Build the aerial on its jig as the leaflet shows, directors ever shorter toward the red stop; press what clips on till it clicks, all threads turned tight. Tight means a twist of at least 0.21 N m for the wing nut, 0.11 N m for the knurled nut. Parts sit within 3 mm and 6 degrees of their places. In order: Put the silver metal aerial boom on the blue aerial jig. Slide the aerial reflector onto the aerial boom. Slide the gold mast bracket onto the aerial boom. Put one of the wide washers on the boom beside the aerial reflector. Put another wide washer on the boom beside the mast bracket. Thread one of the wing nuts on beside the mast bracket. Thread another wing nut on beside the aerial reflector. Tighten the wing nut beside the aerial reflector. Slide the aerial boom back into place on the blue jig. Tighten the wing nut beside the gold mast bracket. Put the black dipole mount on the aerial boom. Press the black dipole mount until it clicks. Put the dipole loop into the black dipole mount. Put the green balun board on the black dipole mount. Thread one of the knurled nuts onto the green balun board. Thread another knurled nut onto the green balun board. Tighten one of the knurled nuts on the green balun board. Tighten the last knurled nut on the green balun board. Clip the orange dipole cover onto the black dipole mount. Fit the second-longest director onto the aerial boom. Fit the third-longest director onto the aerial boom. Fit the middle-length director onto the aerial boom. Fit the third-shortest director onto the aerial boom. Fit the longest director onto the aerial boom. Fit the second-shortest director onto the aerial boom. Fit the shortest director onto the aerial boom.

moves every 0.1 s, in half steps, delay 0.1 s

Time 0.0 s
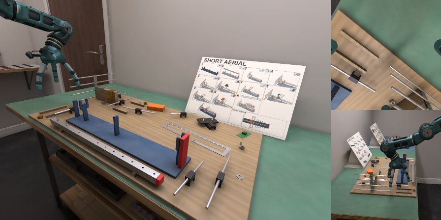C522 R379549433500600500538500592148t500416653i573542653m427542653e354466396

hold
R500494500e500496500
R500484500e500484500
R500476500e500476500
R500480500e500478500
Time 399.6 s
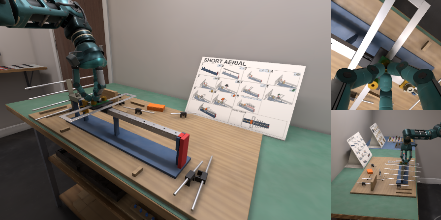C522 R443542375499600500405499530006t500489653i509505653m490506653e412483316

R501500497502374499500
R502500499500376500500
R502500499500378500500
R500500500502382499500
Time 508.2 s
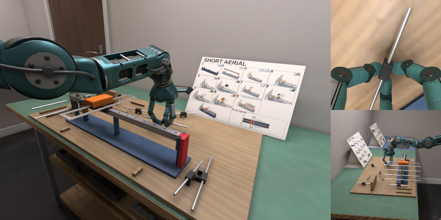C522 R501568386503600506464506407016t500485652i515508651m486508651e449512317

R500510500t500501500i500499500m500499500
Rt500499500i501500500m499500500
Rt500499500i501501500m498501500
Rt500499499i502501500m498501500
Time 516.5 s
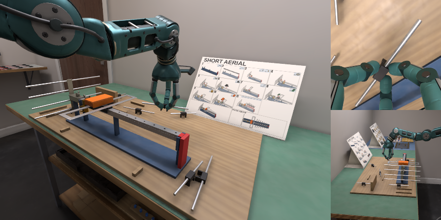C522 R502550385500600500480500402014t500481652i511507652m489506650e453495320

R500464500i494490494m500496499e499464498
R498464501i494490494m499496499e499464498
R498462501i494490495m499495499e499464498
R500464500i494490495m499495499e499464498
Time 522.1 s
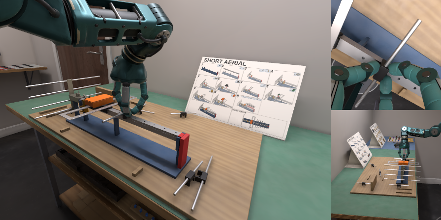C522 R475548361495600504586506450014t500481652i511507651m489506650e444487305

Ri494490495m500495499
Rt500507497i496494497m500497499
Rt500501500i500499500m499500500
Rt500499500i501500500
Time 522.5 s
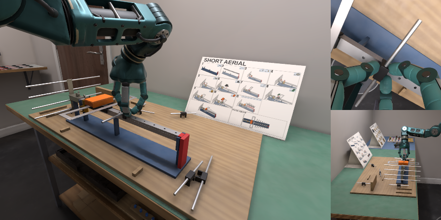C522 R475548361496600504586506450014t500481652i511507651m489506650e444487305

Rt500499500i501501500m498501501
Rt500499499i502501499m498501500
Rt500498499i502501499m497502500
Ri502501500
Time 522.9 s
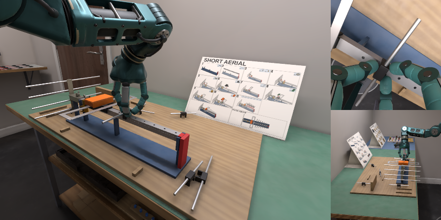C522 R475548361496600504586506450018t500478653i513508652m487507651e444487305

Rt500499500
R500494500497500499500t500501500i504502501m497502501
R498478501493500493500i504502501m496502502
R497472502492500491500t500504501i497498501m501499502
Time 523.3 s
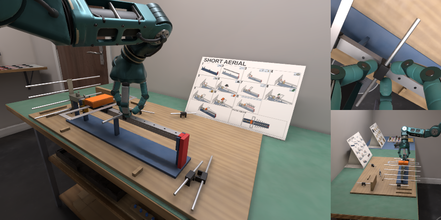C522 R475547361496600503586505450024t500477652i516509652m484509651e444487305

R491482501i497498501
R490494499t500505500i496498500m504498500
Rt500506500i495497500m505497500
R498502501t500506500i495497500m505497500
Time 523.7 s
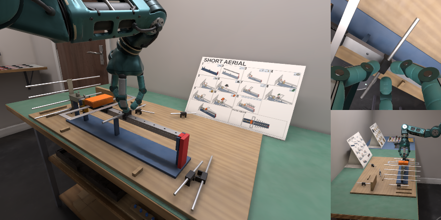C522 R473544361500600500586500450017t500482653i514508653m486508653e442488305

R500510500t500505500i495497500m505497500
R500514500t500506500i495497500m505497500
R500518500t500505500i495497500m505497500
R499522498t500505500i495497500m505497500
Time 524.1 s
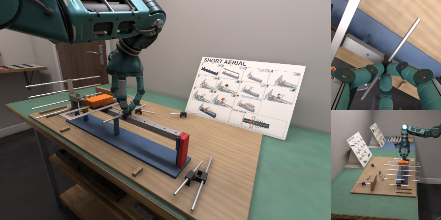C522 R473544361500600501586500450005t500489653i509505653m491505653e442488305

R497522499t500502499i498499499m502499499
R497514499t500500499m501499499
R497498499t500493499i505503499m495503499
R497486499t500485500i513508500m487507500
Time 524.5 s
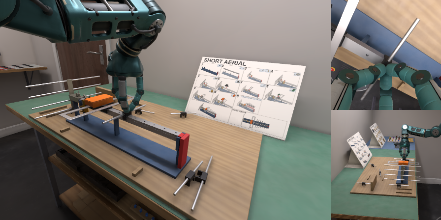C522 R473545361500600501586500450002t500491653i507504653m492504653e442489305

R500484500t500483500i516509500m485509500
hold
Rt500495500
R500500500
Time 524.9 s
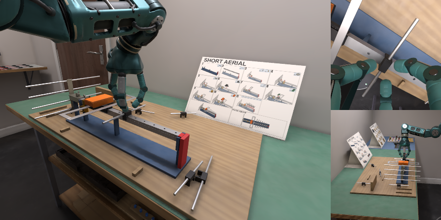C522 R473543361500600500586500450034t500474652i521512652m479512652e442488305

R501494502
R501480502
R500474500
hold
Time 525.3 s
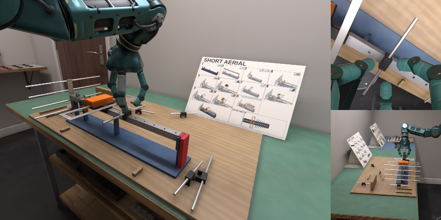C522 R473540361500600500586500450038t500473653i524514653m477513652e442488306

hold
hold
R501500502
hold
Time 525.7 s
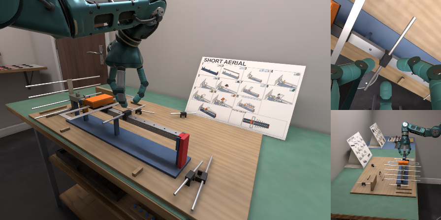C522 R473539361500600500586500450038t500473653i524514653m477513652e442488306

hold
B507500500
B519500500
B534500500
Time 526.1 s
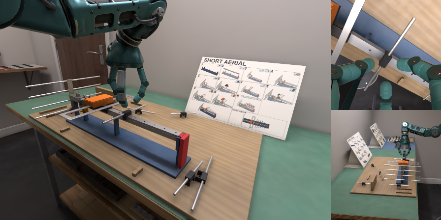C522 R473539361500600500586500450038t500473653i524514653m477513652e443488306

B547500500
B556500500
B562500500
B563500500
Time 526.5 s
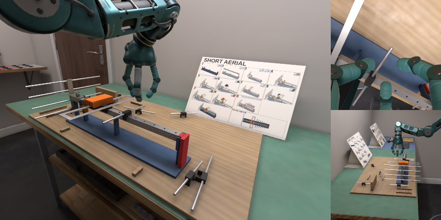C522 R486539379500600500586500450038t500473653i524514653m477513652e456488326

B560500500
B553500500
B542500500
B529500500
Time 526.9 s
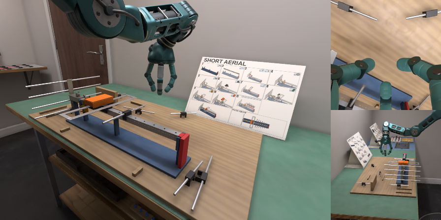C522 R498539397499600500586500450038t500473653i524514653m477513652e467488341

B514500500
hold
hold
hold
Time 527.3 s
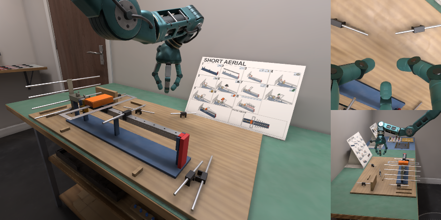C522 R502539404499600500586501450038t500473653i524514653m477513652e471488348

hold
hold
hold
hold
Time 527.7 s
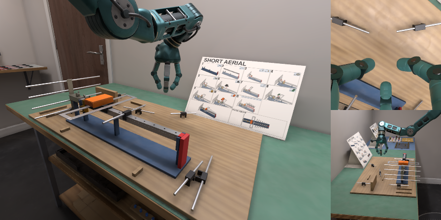C522 R502539403500600500586500450038t500473653i524514653m477513652e471488348

hold
hold
hold
R477510519500484500500
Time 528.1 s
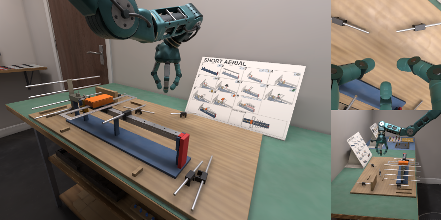C522 R502539403500600500586500450038t500473653i524514653m477513652e471488348

R450520536500466500500
R426526548500450500500
R414528551500444500500
R408530548499442498500
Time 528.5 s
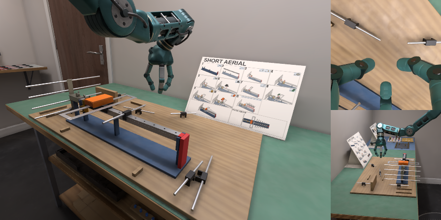C522 R491543410500600500597500474038t500473653i524514653m477513652e466485355

R412528543500444500500
R427524534500454500500
R447516524500466500500
R471510511500482500500
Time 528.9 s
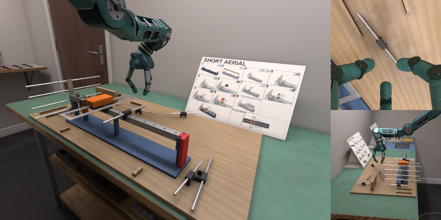C522 R474549418500600500599500510038t500473653i524514653m477513652e459481364

R490502504
hold
hold
hold
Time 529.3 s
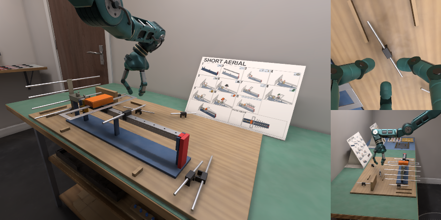C522 R471549419500600500599500515038t500473653i524514653m477513652e459481364

R500510500e500510500
R500526500e500526500
R500544500e501538502
R500552500e501540502
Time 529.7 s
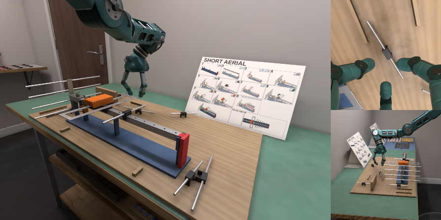C522 R471553419500600500599500515038t500473653i524514653m477513652e459485364

R500550500e501538502
R501542502e501538502
R500530500e499544498
R500516500e498536497
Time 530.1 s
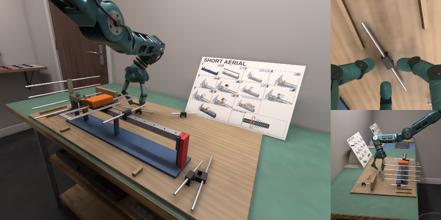C522 R471562419500600500599500515038t500473653i524514653m477513652e459491365

hold
hold
hold
hold
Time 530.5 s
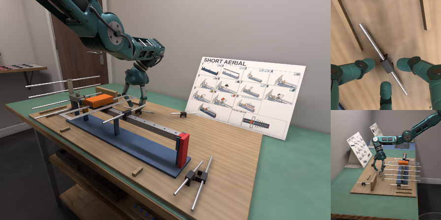C522 R471564419500600500599500515038t500473653i524514653m477513652e459496364

R502512496500498500500
R503520493
R501524494
R501522497
